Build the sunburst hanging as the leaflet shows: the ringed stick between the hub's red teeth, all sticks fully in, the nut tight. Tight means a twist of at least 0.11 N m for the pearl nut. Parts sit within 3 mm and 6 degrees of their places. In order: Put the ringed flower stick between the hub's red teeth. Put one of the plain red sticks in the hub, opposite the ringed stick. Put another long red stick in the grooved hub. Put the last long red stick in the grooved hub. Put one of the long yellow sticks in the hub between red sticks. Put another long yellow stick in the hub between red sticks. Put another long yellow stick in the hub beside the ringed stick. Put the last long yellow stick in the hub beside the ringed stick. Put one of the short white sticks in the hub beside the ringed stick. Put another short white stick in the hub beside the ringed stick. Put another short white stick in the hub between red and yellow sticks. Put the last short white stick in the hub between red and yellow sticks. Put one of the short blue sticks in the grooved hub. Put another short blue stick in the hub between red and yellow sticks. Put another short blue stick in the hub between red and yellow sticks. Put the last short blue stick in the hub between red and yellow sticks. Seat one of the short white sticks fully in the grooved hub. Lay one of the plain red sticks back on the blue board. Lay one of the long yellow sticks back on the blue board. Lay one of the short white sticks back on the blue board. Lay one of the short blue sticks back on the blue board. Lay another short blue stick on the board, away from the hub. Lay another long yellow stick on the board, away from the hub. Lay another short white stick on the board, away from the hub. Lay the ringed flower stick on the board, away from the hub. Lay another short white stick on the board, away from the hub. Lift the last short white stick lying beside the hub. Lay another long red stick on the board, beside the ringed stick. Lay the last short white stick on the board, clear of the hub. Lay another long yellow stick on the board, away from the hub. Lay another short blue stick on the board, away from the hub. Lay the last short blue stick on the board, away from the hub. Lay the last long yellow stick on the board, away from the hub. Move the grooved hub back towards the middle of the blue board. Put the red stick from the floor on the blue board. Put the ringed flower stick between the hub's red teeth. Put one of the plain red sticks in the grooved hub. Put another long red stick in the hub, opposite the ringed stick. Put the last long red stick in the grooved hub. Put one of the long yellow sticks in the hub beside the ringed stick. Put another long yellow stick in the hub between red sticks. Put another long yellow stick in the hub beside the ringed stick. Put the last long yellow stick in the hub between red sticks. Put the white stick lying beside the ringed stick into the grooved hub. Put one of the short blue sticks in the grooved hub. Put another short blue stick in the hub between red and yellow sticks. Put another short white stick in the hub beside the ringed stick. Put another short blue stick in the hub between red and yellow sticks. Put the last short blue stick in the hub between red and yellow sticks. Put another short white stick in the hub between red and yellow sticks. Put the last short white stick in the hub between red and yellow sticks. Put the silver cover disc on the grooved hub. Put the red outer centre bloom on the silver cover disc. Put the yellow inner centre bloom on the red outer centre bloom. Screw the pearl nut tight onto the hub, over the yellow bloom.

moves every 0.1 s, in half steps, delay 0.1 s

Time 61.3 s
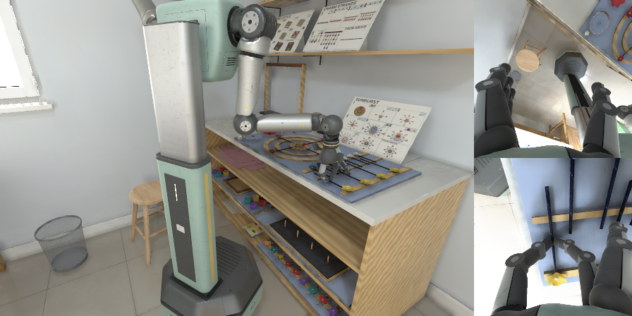C522 R595620479510599506587489549000t500490644i523589639m500508647r477591638e508563491 L446498639500600500585500447126t500576645i523426647m500426647r477426647e378424609

R502484499i500493504r500495503
R501472497r500495503
R500466504500502500500
R496466522500508500500i500496502r500497502
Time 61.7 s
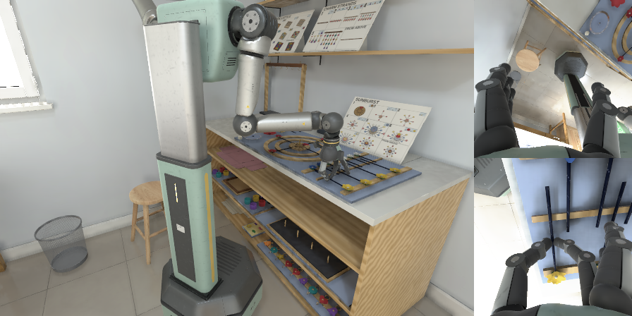C522 R595614480509599505587489548000t500490645i523583643m500508647r477585642e508563484 L446498639500600500585500447126t500576645i523426647m500426647r477426647e378424609

R493470544500514500500
R490480572502520499500
R486488597502526499500
R484494611500532500500i500498501r500501499
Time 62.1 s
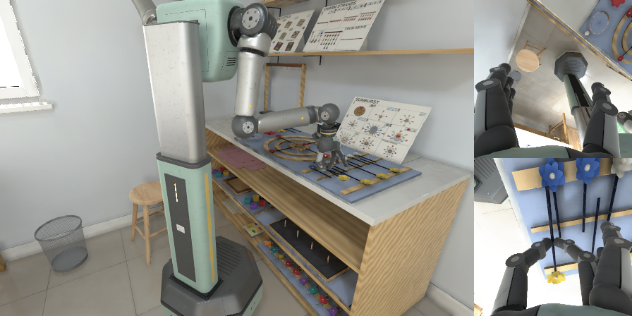C522 R593610496511599504593489535000t500490645i523580644m500508647r477583643e508561471 L446498639500600500585500447126t500576645i523426647m500426647r477426647e378424609

R482498619502534499500e569490445
R481500622503534501500e587492467
R480500624503534501500r500498501
R482498624503534501500
